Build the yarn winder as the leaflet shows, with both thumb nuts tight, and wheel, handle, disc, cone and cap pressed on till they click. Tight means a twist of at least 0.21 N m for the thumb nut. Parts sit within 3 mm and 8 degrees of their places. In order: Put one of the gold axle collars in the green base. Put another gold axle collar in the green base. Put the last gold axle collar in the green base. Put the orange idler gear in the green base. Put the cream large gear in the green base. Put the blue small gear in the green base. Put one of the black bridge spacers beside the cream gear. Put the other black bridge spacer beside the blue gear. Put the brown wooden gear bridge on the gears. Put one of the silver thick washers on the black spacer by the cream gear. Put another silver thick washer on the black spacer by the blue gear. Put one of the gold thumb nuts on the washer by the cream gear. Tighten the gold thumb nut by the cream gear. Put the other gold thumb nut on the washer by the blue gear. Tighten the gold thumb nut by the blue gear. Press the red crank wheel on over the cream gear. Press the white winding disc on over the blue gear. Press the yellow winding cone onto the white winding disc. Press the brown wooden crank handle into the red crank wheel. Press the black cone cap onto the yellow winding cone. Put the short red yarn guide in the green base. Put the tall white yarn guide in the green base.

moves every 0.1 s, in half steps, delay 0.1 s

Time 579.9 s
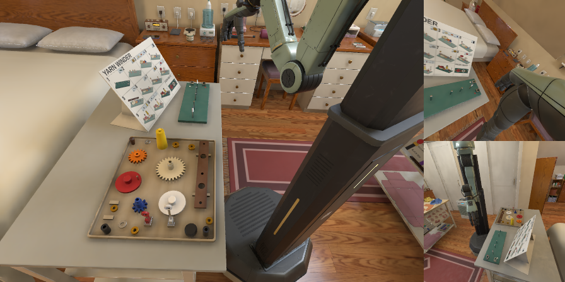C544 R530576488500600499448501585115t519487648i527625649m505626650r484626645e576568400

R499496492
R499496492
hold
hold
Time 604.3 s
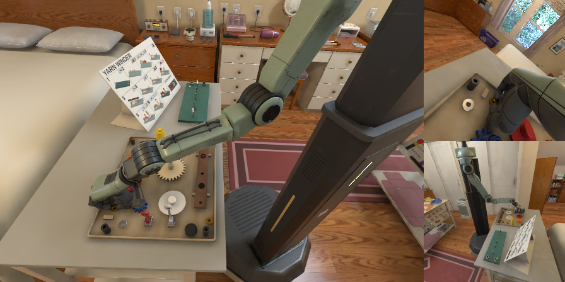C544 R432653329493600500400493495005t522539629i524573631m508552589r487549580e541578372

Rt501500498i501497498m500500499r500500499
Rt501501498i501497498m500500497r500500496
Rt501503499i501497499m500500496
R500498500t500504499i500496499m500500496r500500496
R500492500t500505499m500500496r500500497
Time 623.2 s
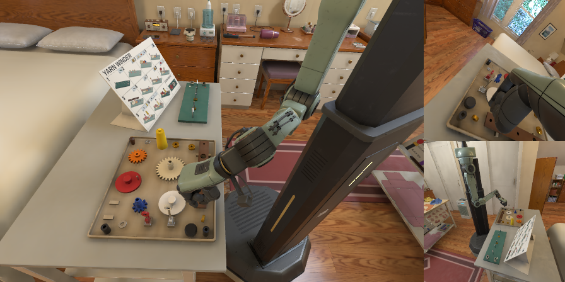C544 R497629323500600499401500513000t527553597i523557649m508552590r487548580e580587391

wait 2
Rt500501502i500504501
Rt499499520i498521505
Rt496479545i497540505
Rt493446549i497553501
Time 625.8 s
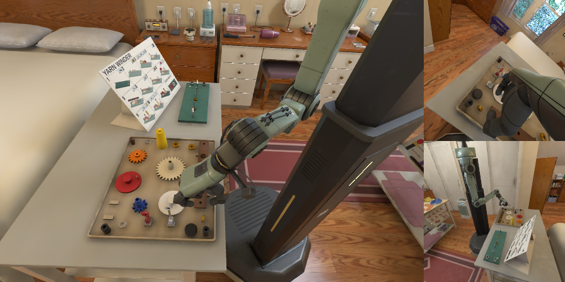C544 R502631322513599501401513496023t522526629i523584630m508552590r487548580e580587391

R500524500t500506500i500495500
R500526500498500499500t500501500
R500526500i500498500
R502524501500500500500t500501500
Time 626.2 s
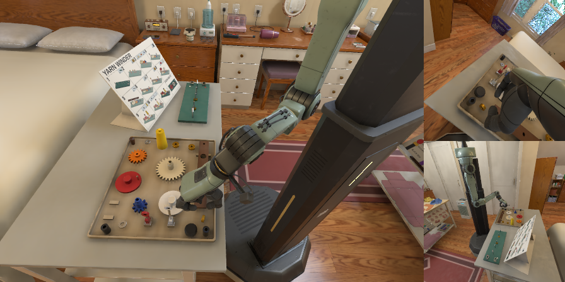C544 R502637322514599501401514495014t522533629i523578630m508552590r487548580e580587391

R500522500t500499500i500498500
R500520500t500502499i500496499m500500497r500500498
R500510500t500502500i500500499m500500499r499500500
Rt500502500i500501500m500500501r500500501
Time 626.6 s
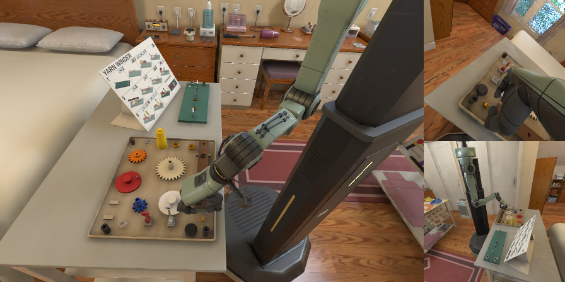C544 R502642322514599501401514495012t522533628i524576630m508552588r487548579e581587392

R500500500m500500502r500500501
hold
R500502500
R500512500
R500526500
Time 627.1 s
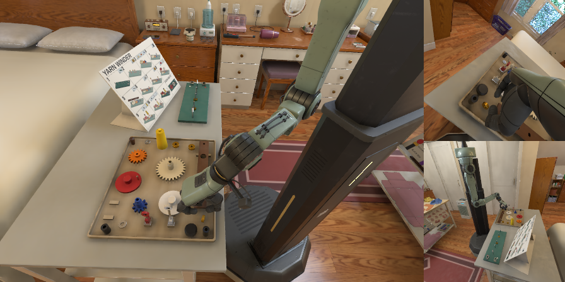C544 R502642322514599501401514495011t522535629i523578630m508552590r487548580e581587392

R500536500
R502540501
R500534500
R500524500
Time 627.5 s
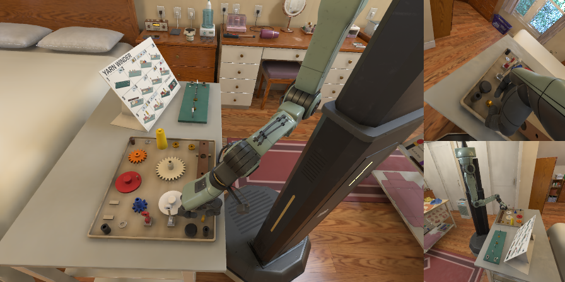C544 R502649322514599501401514495011t522535629i523578630m508552590r487548580e581587392

R500512500
hold
hold
Rt500502500i500498500
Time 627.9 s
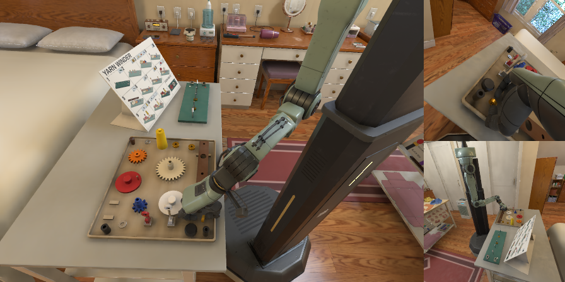C544 R502653322514599501401514495011t522535629i523578630m508552590r487548580e581587392

Rt500505500i500495500
hold
Ri501495500
Ri501495500
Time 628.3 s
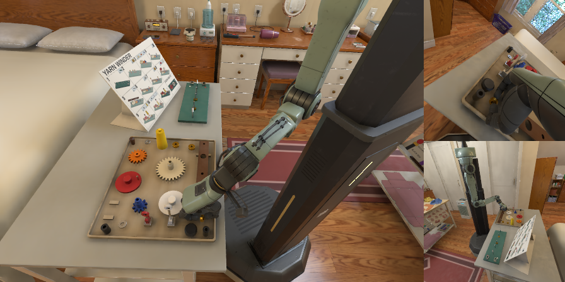C544 R502653322514599501401514495005t522539629i524574631m508552590r487548580e581587392

Rt500501500i501495500
Rt500501500i500495500
Rt500503500i500495500
Rt500504500i500495500
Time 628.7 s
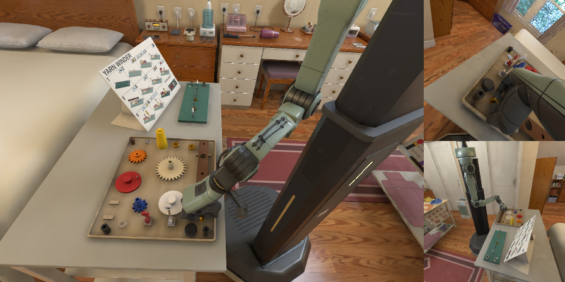C544 R502653322514599501401514495001t522540629i525568631m508552590r487548580e581587392

Rt500505500i501495500
Rt500501499i500499499
Rt501502498i501497498m500500498r500500498
Rt501504497i501495496m500499496r500500496
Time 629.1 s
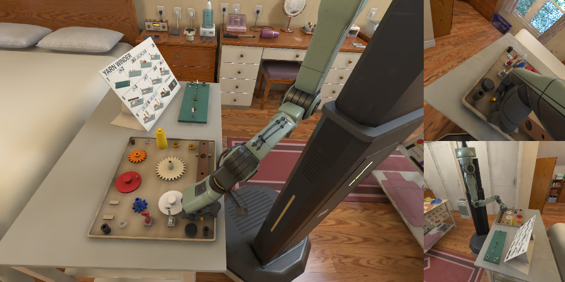C544 R502653322514599501401514495000t522542629i525566631m508552590r487548580e581587392

Rt501505497
Rt501506498i501494497m500500496r500500496
Rt500506498m500500496r500500497
Rm500500496r500500497
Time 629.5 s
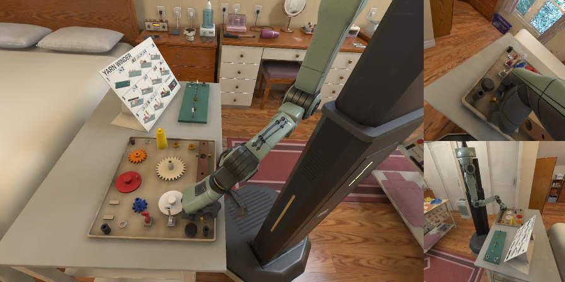C544 R502653322514599501401514495000t523543628i525565630m508552585r487548575e581587392

R500492500m500500496r500501497
R500484500
R500482500m500500496r500501497
R500482500
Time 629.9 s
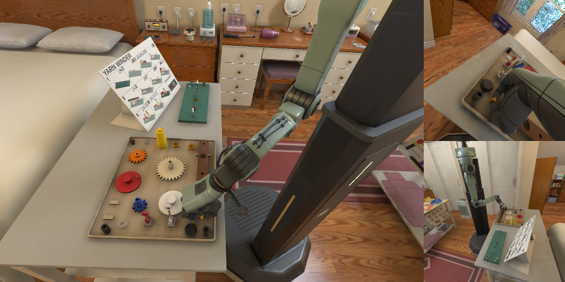C544 R502650322514599501401514495000t522543628i525565631m508552580r487549572e581587392

R500480500m500501497r500501497
R500480500
R500488500
R500496500t502505498m500501498r500502499
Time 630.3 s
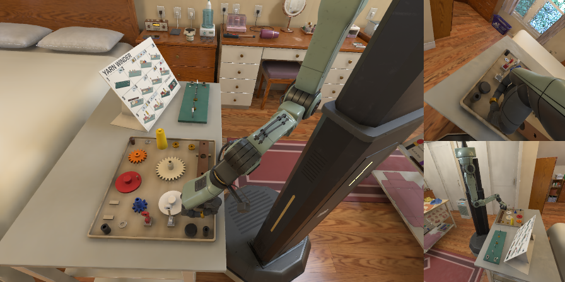C544 R502646322514599501401514495000t522543628i525565631m508553577r487550568e581587392

hold
hold
R496496517
R488494537500500503500
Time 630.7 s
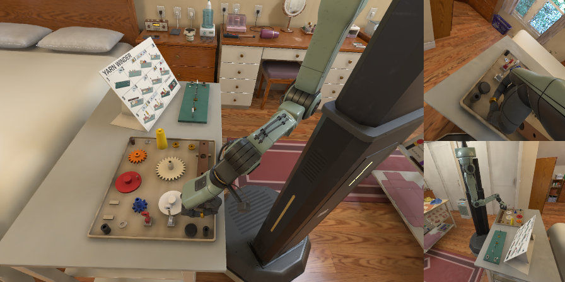C544 R502646323514599501401514495000t523543628i525565631m508554575r487552568e581587392

R479492553499500504500
R472490565501500506500
R456486572499500507500
R442486574501500508500
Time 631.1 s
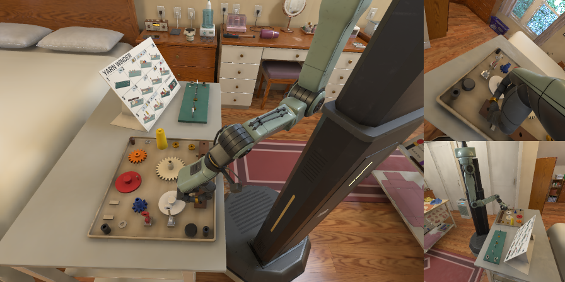C544 R496644335511599500401511495000t523543628i525565631m508554575r487552568e585587396

R427488564501500508500
R412492550501500508500
R406498532502500510500
R409504516502502510500
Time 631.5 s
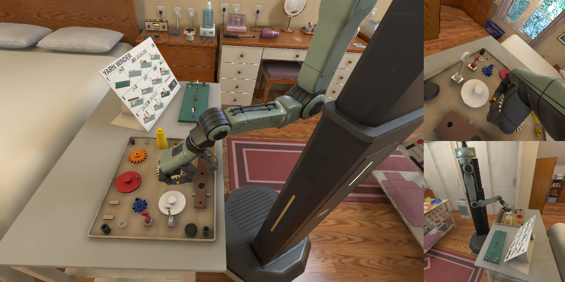C544 R479642348505600500400505494000t523543628i525565631m508554575r487552568e584587393

R425514503501502508500
R444522498
R468528497
R487528497500500503500
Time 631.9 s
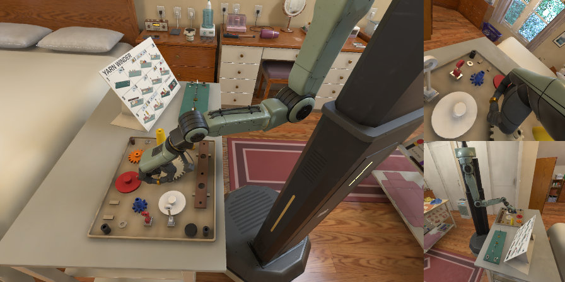C544 R464645349501600500400501495000t523543628i525565631m508554575r487552568e573587388

R497518497
R501504498
hold
hold
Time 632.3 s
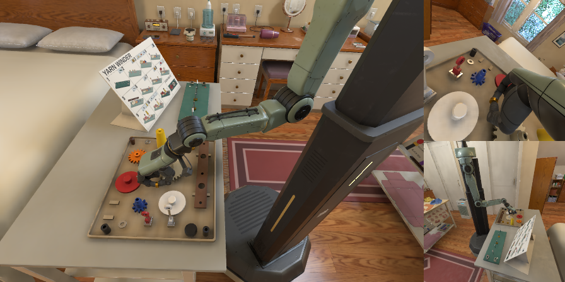C544 R463649349500600500400500495000t523543628i525565631m508554575r487552568e572587388

R501506498
R501512498
R501514498
R500512500
